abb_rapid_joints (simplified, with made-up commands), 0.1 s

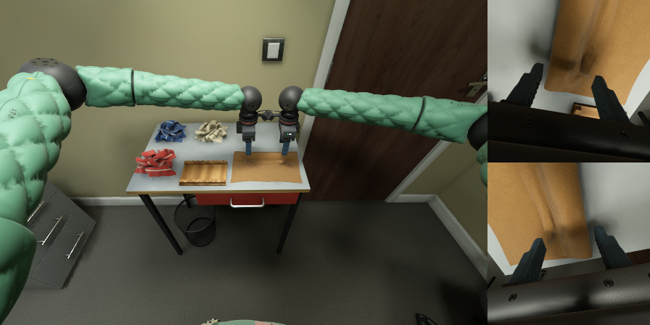R joints 82 43 -93 104 82 -83 -27, 762 -164 867, -1 0 -100, 100 0 -1, 65. L joints 91 25 -105 98 89 -75 -16, 761 -20 867, 0 0 -100, -100 -1 0, 65. Torso joints 658. Base. Head 0 46. Camera 146 -2 1418, 69 0 -73, 0 -100 0
T_ROB_R: MoveAbsJ [82.3,42.8,-93.4,104.4,81.9,-83.1,-27.5], v10, fine, tool0;
T_ROB_R: g_MoveTo 64.7;
T_ROB_L: MoveAbsJ [91.4,24.6,-105.1,98.2,88.8,-75.0,-16.0], v10, fine, tool0;
T_ROB_L: g_MoveTo 65.0;
Set_torso [658.3];
Set_base [0.0,0.0,0.0];
Set_head [0.0,45.9];

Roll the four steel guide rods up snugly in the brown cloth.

T_ROB_R: MoveAbsJ [81.7,42.4,-93.6,103.9,81.3,-82.7,-27.4], v30, fine, tool0;
T_ROB_L: MoveAbsJ [90.8,24.4,-105.3,97.7,88.3,-74.7,-16.1], v30, fine, tool0;
